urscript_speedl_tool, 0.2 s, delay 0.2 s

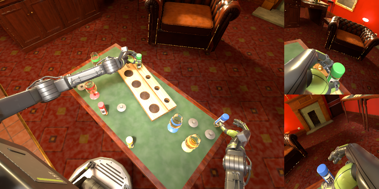R 410 652 253, -11 52 85, 99 0 13, 54, tips 15 13 124, 24 81 126, 6 81 125, -10 40 66, -22 39 59. L -15 636 640, 78 59 23, 29 -1 -96, 24, tips 15 -27 124, 24 -67 125, 6 -67 125, -10 -42 56, -22 -42 51. Base. Camera 1578, 1 85 53, 100 -1 0

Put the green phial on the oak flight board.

speedl(in_tool([-0.012, 0.014, 0.021, 0.00, 0.00, 0.00]), a=5) # right
rq_move(112) # right
set_thumb([0.000, 0.000, 0.000]) # right
set_index([0.000, 0.000, 0.000]) # right
set_middle([0.000, 0.000, 0.000]) # right
set_ring([0.000, 0.000, 0.000]) # right
set_little([0.000, 0.000, 0.000]) # right
speedl(in_tool([-0.019, -0.041, 0.033, 0.04, -0.01, -0.01]), a=5) # left
rq_move(229) # left
set_thumb([0.000, 0.000, 0.000]) # left
set_index([0.000, 0.000, 0.000]) # left
set_middle([0.000, 0.000, 0.000]) # left
set_ring([0.000, 0.000, 0.000]) # left
set_little([0.000, 0.000, 0.000]) # left
set_base([0.000, 0.000, 0.00])
